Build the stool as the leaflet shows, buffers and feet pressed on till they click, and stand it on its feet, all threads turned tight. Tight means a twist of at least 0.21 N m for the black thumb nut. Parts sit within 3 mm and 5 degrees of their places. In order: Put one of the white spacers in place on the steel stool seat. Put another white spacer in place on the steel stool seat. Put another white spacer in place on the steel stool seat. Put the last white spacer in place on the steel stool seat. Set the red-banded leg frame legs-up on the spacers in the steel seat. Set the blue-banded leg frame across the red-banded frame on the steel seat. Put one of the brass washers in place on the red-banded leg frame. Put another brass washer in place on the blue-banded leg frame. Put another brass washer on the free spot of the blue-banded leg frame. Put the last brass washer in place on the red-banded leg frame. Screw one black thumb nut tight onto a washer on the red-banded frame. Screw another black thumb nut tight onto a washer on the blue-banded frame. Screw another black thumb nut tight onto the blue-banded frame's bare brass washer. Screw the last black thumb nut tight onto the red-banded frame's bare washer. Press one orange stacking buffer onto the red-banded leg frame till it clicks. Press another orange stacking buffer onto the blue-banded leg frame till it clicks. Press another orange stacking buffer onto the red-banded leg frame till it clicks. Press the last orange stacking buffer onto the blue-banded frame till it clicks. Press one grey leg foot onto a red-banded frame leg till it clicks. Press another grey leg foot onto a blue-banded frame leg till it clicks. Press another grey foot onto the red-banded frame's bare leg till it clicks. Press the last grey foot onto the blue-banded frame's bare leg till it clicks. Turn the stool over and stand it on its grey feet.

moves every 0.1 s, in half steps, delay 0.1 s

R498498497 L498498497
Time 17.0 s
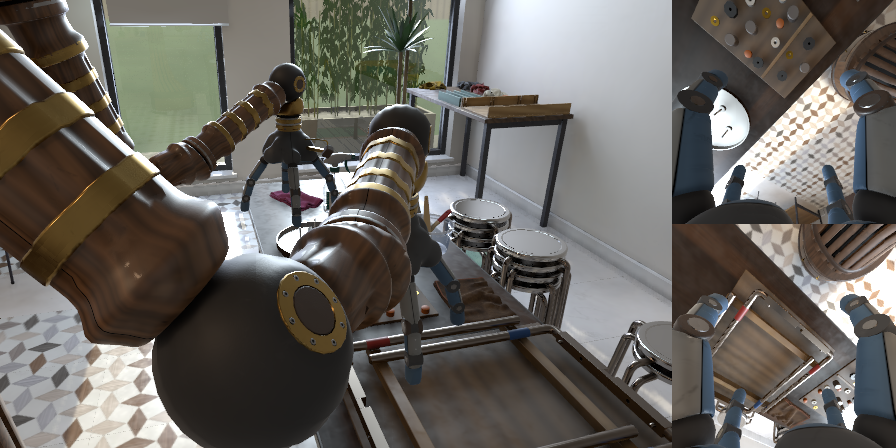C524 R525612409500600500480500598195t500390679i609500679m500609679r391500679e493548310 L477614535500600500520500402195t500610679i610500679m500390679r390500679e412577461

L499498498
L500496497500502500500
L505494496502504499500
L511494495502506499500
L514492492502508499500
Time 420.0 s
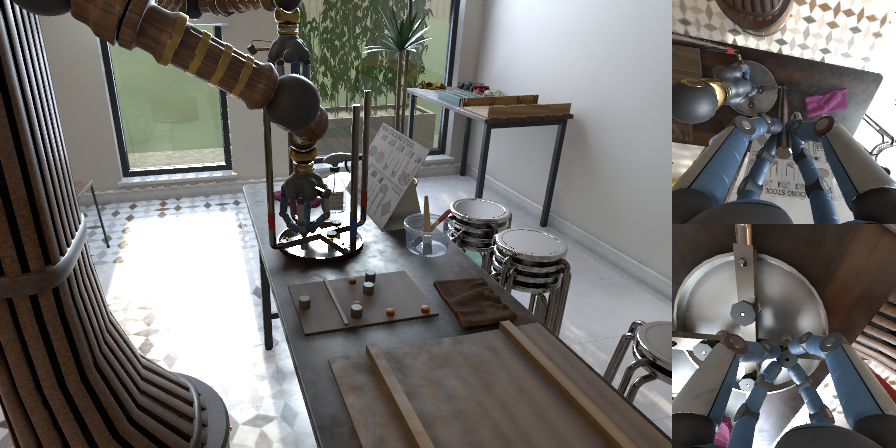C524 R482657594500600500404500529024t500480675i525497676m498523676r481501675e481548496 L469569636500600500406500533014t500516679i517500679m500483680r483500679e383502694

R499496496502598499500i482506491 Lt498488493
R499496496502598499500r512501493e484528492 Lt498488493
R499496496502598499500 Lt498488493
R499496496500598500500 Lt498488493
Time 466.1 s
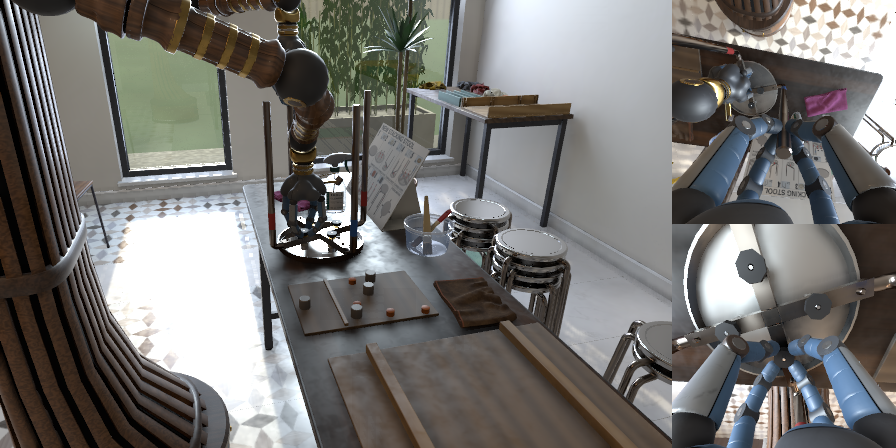C524 R481658593500600500450500413025t500478678i522499678m501522678r478501678e486537502 L469569636500600500406500533014t500516679i517500679m500483680r483500679e383502694

R499496498500582500500m498472483r527498483 Lt498488493
R499496498500584500500i472502483e493518493 Lt498488493
R499496498500584500500m497473483 Lt498488493
R499496498500582500500 Lt498488493
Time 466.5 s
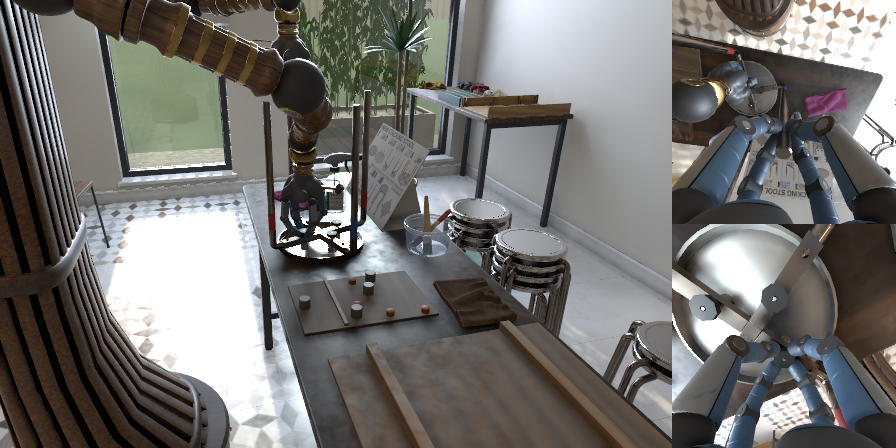C524 R481658593499600500405500468023t500479677i522499677m501522677r479501677e484542499 L469569636500600500406500533014t500516679i517500679m500483680r483500679e383502694

R499494498502580499500e492518496 Lt498488493
R499496498502574499500 Lt498488493
R499496498500568500500r526497484 Lt498488493
R499494498500566500500 Lt498488493
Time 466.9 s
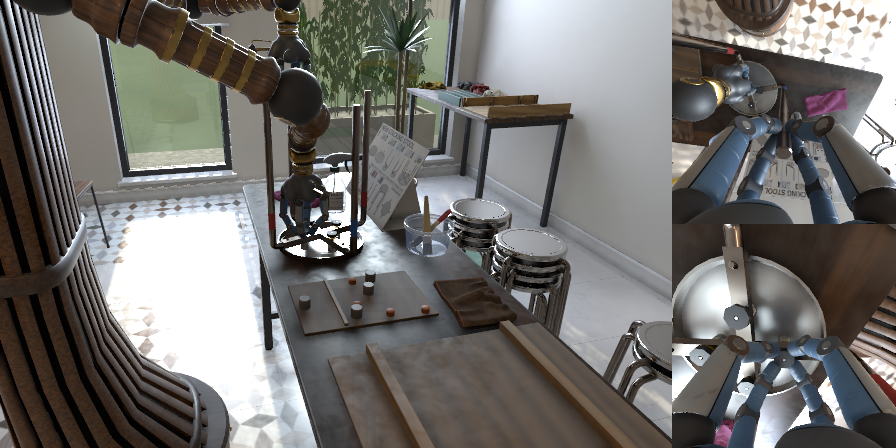C524 R481658593500600501404500527023t500479677i522499677m501522677r479501677e482546497 L469569636500600500406500533014t500516679i517500679m500483680r483500679e383502694

R497496500500566500500e492516499 Lt498488493
R499496498500566500500 Lt498488493
R499494498500564500500 Lt498488493
R498494497500564500500 Lt498488493m500519489
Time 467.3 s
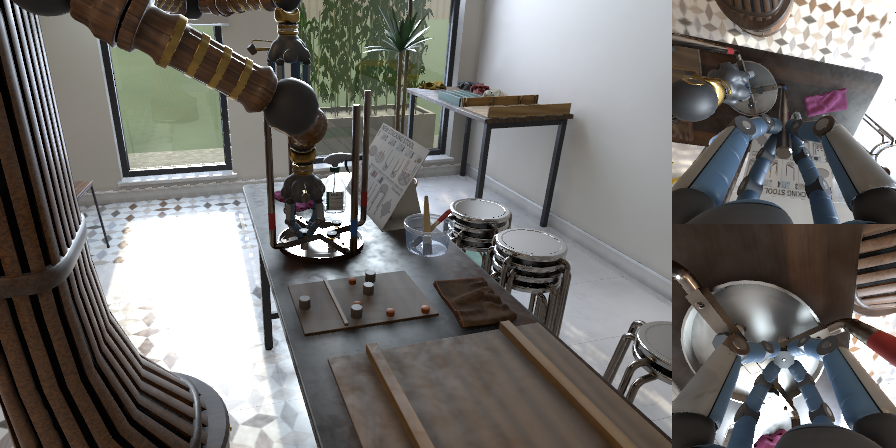C524 R481658593500600500429500571023t500479677i522499677m501522677r479501677e480551495 L469569636500600500406500533014t500516679i517500679m500483680r483500679e383502694

R499496498502566499500e490516500 Lt498488493
R499496498502566499500t500519489i473503483m497473483r526496484 Lt498488493
R499494498500558500500 Lt498488493
R499494498500534500500 Lt498488493
